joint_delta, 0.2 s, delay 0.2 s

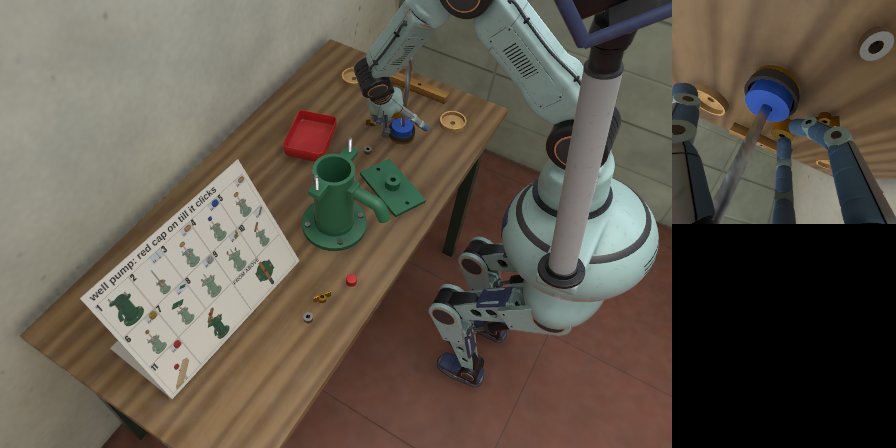R joints -3 33 110 -51 41 46, 438 -103 788, 0 -50 -87, 100 2 -1, 72, tips 0 -101 137, 13 8 146, -14 8 147. Torso joints 210. Base. Camera -79 982 1897, 32 -50 -80, -84 -54 0

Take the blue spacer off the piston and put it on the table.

R500501502496496504482t500523510i492495499m508495499
